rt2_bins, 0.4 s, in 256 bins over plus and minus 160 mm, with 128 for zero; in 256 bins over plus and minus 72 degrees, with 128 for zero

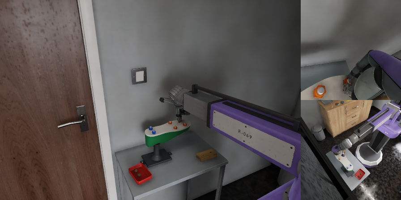R 747 -69 204, 0 0 -100, 61 -79 0, 0, tips 14 35 121, 16 63 122, 7 33 70, -8 28 64, -17 31 56. Base. Camera -52 488 755, 83 -39 -41, -43 -90 -2

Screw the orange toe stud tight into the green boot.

0 128 128 132 128 128 128 255 126 120 131 127 136 130 128 128 128 128 128 128 127 128 127 128 128 128
